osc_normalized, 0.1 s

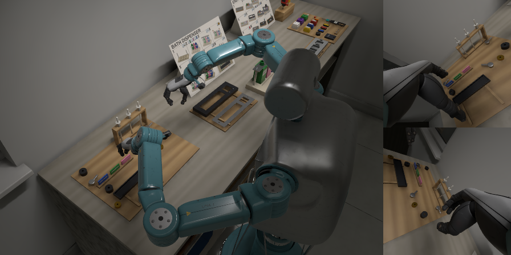R 569 -163 218, 0 0 -100, 92 39 0, 33, tips 15 23 124, 24 71 125, 7 71 125. L 570 177 203, 0 0 -100, -98 19 0, 96, tips 15 11 123, 23 -102 125, 6 -105 125. Base. Camera 69 767 1139, 29 -63 -72, -91 -42 1

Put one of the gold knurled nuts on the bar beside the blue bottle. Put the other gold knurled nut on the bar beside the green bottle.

[0.024, 0.075, -0.092, 0.000, 0.000, 0.000, 0.28, 0.000, 0.000, 0.000, 0.000, 0.000, 0.000, 0.000, 0.000, 0.000, 0.017, 0.035, -0.043, 0.001, -0.002, 0.030, -0.65, 0.000, -0.007, 0.002, 0.000, 0.000, 0.000, 0.000, 0.012, 0.000, 0.000, 0.000, 0.000]
